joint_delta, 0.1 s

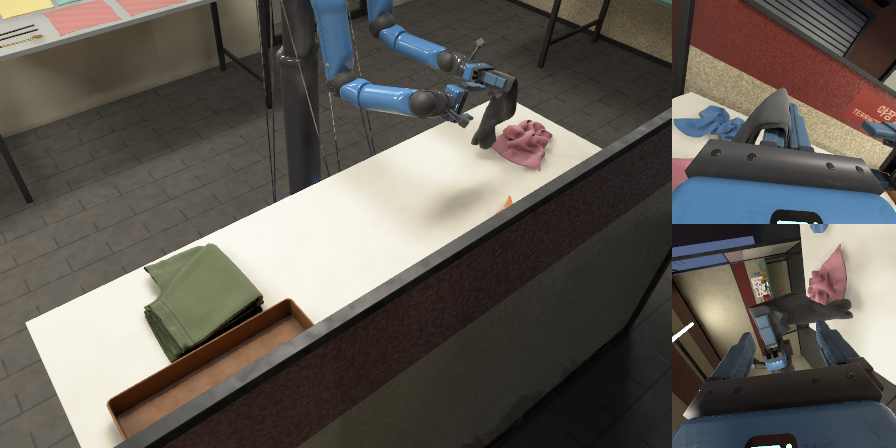R joints 24 4 103 -110 87 19, 542 -195 322, 53 79 -31, -17 -26 -95, 85. L joints -28 3 91 97 0 100, 608 -66 331, 88 -47 7, -47 -83 29, 8. Torso joints 826. Base. Camera 699 -1733 1246, -26 67 -69, 93 36 0

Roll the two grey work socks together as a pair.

L499499501426499417492 B500500500
